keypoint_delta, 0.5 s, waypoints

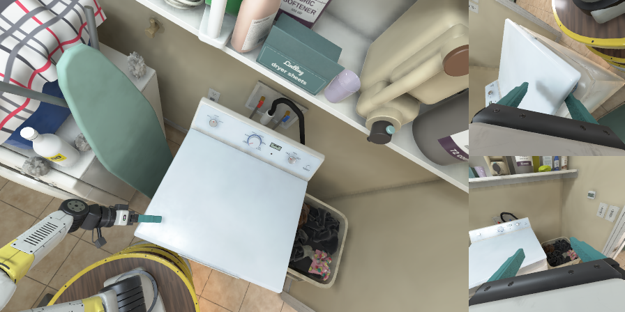R 268 592 -466, 62 39 68, 77 -13 -63, 110. L -108 923 17, 78 63 -2, -63 78 2, 89. Camera 1925, 23 93 30, 97 -24 0

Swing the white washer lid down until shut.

R500500500501500500500500500 L485525509499498500496507501
